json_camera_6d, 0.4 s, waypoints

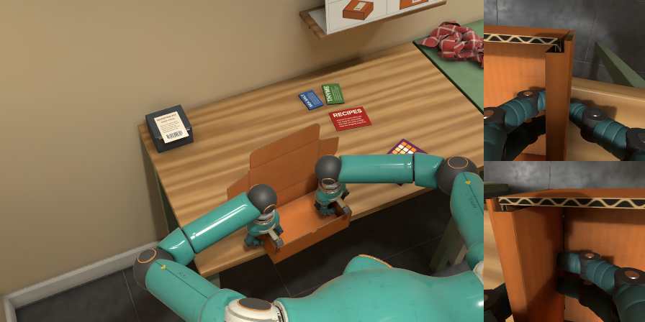R 255 131 1627, 16 47 87, -83 55 -14, 2, tips 0 -20 148, 12 0 142, -12 -1 141. L 59 216 1556, 5 54 84, -87 43 -23, 4, tips 0 10 143, 12 -10 145, -12 -11 144. Base. Camera 1364, -2 -64 -77
{"right": {"position": [0.255, 0.131, 1.627], "rotation": [0.539, 0.695, -0.476, -0.826, 0.546, -0.139], "gripper": 0.002, "thumb": [0.000, -0.020, 0.148], "index": [0.012, 0.000, 0.142], "middle": [-0.012, -0.001, 0.141]}, "left": {"position": [0.059, 0.216, 1.556], "rotation": [0.488, 0.724, -0.488, -0.871, 0.435, -0.227], "gripper": 0.004, "thumb": [0.000, 0.010, 0.143], "index": [0.012, -0.010, 0.145], "middle": [-0.012, -0.011, 0.144]}, "base": [0.000, 0.000, 0.000]}

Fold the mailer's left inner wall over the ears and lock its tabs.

{"right": {"position": [0.233, 0.102, 1.651], "rotation": [0.520, 0.707, -0.479, -0.851, 0.474, -0.225], "gripper": 0.000, "thumb": [0.000, 0.008, 0.135], "index": [0.012, -0.011, 0.136], "middle": [-0.012, -0.013, 0.134]}, "left": {"position": [0.039, 0.187, 1.581], "rotation": [0.484, 0.721, -0.496, -0.875, 0.402, -0.269], "gripper": 0.000, "thumb": [0.000, -0.006, 0.135], "index": [0.012, 0.003, 0.138], "middle": [-0.012, 0.000, 0.139]}, "base": [0.000, 0.000, 0.000]}
